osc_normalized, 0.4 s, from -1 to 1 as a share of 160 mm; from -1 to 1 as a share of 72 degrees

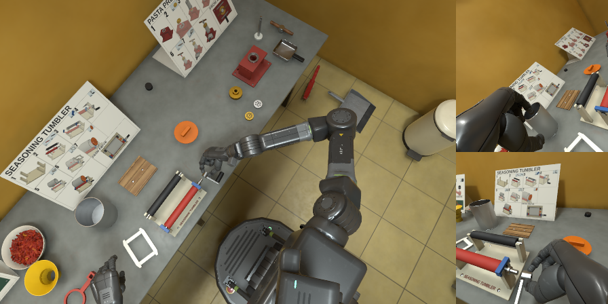R 436 -157 92, -2 66 -75, 100 4 0, 4, tips 14 33 123, 16 59 124, 6 45 63, -10 43 56, -22 42 51. L 451 255 241, 38 -26 -89, -74 50 -46, 25, tips 15 -19 124, 15 -75 125, 6 -44 74, -10 -40 66, -21 -39 60. Base. Camera 213 5 1225, 17 -23 -96, -82 -58 -1

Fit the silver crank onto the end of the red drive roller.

[0.002, 0.066, 0.014, 0.006, 0.005, -0.010, 1.00, 0.000, 0.000, 0.000, 0.000, 0.000, 0.000, 0.000, 0.000, 0.000, 0.000, 0.000, 0.000, 0.000, 0.000, 0.000, 0.000, 0.000, 0.000, 0.000, 0.000, 0.000, 0.47, 0.000, 0.000, 0.000, 0.000, 0.000, 0.000, 0.000, 0.000, 0.000, 0.000, 0.000, 0.000, 0.000, 0.000, 0.000, 0.000, 0.000, 0.000]
